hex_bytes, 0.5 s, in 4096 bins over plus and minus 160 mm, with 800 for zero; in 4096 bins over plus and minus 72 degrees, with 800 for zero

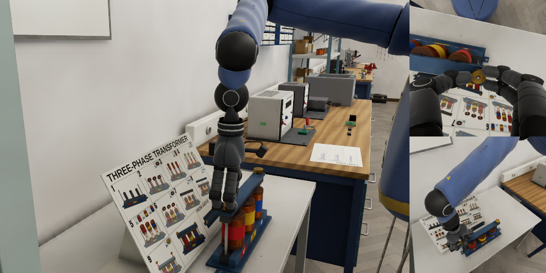R 61 386 807, 0 100 -1, -29 0 -96, 18, tips 0 -22 158, 15 16 160, -15 21 161. Base. Camera 551, 0 26 97, 100 -1 0

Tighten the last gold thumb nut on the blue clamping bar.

80F8067FD805803943FBC8007EE80980080E802800800800800800800
